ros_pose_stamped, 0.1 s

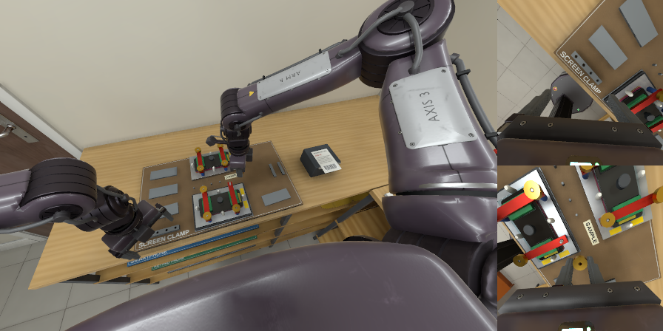R 472 -85 109, 0 0 -100, 94 -33 0, 26. L 315 212 119, 0 0 -100, 67 -74 0, 110. Base. Camera 126 -19 623, 57 -16 -81, -27 -96 0
right_pose: {position: {x: 0.4725, y: -0.0852, z: 0.1093}, orientation: {x: 0.816, y: 0.578, z: 0.001, w: 0.001}}
right_gripper: {position: 0.0263}
left_pose: {position: {x: 0.3148, y: 0.2121, z: 0.1188}, orientation: {x: 0.932, y: 0.361, z: 0.000, w: 0.002}}
left_gripper: {position: 0.1100}
base: {forward: 0.0000, left: 0.0000, turn_left: 0.000}

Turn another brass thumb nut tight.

right_pose: {position: {x: 0.4662, y: -0.0709, z: 0.1096}, orientation: {x: 0.659, y: 0.752, z: 0.000, w: 0.001}}
right_gripper: {position: 0.0000}
left_pose: {position: {x: 0.3156, y: 0.2121, z: 0.1187}, orientation: {x: 0.932, y: 0.362, z: 0.000, w: 0.001}}
